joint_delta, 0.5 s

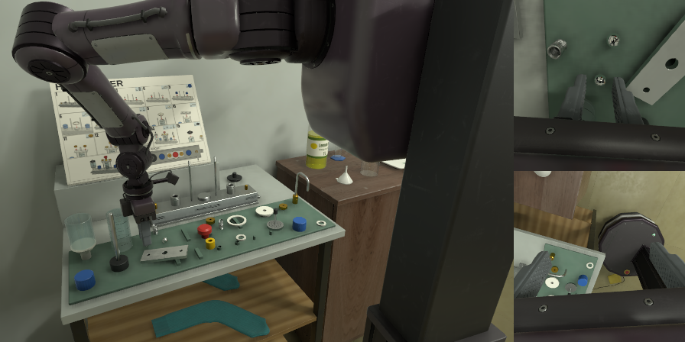R joints 147 51 -142 118 -72 27 -156, 423 -277 355, 0 0 -100, -85 -53 0, 110. L joints 79 69 -121 90 -49 -4 32, 393 424 34, -1 0 -100, -98 -20 1, 28. Torso joints 841. Camera -404 382 531, 88 -28 -39, -31 -95 1

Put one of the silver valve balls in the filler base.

L486493500489516503498482
